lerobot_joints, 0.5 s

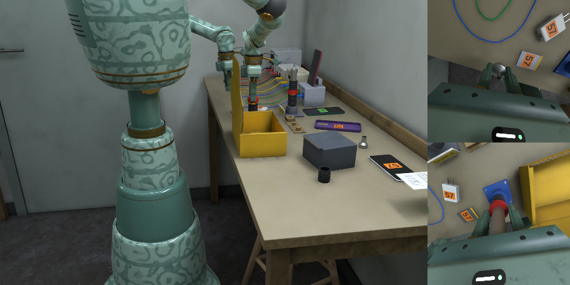R joints 62 9 -104 69 -133 75 80, 414 -32 935, 0 1 -100, -54 -84 -1, 39. L joints 48 28 -78 68 -145 76 3, 465 202 911, 6 -2 -100, -32 -95 0, 28. Torso joints 551. Base. Camera -441 -1149 1346, 48 79 -39, 85 -53 -3
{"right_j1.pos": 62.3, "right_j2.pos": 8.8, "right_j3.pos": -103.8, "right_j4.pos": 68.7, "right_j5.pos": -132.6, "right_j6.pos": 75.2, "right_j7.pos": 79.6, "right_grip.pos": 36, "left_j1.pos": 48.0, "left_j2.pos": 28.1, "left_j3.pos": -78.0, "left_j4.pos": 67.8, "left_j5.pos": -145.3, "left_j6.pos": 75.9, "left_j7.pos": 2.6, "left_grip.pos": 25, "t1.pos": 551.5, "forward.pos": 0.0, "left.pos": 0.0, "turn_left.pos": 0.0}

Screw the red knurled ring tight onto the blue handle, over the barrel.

{"right_j1.pos": 55.9, "right_j2.pos": 9.9, "right_j3.pos": -92.9, "right_j4.pos": 68.4, "right_j5.pos": -143.4, "right_j6.pos": 82.3, "right_j7.pos": 134.4, "right_grip.pos": 30, "left_j1.pos": 48.0, "left_j2.pos": 28.0, "left_j3.pos": -78.0, "left_j4.pos": 67.7, "left_j5.pos": -145.3, "left_j6.pos": 75.9, "left_j7.pos": 2.6, "left_grip.pos": 16, "t1.pos": 551.5, "forward.pos": 0.0, "left.pos": -0.1, "turn_left.pos": 0.0}
